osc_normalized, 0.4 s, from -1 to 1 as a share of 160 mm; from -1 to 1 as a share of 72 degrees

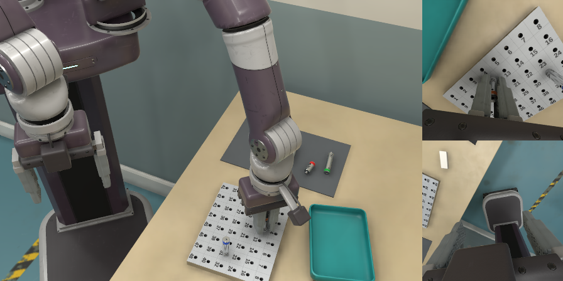R 410 54 208, 0 0 -100, 0 -100 0, 94. L 457 369 34, 0 0 -100, -2 -100 0, 12. Camera 892 140 722, -69 20 -70, 29 96 -1

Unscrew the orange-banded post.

[0.000, 0.000, 0.000, 0.000, 0.000, 0.000, -1.00, 0.001, -0.003, 0.000, 0.001, 0.000, 0.000, 0.43]
